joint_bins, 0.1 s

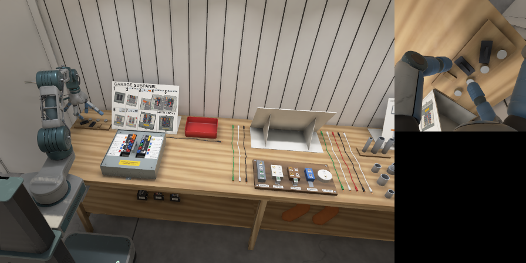R joints -5 -10 37 84 5 61 16, 657 109 918, -2 -5 -100, 99 -10 -1, 40, tips 0 -30 158, 124 0 138, 0 29 157, -124 0 138. Torso joints 595. Base. Camera -635 -696 1939, 76 6 -65, 9 -100 1

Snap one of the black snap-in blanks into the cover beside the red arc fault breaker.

129 130 136 121 127 127 129 64 128 128 128 128 128 128 128 128 128 128 128 128 128 128 128 128
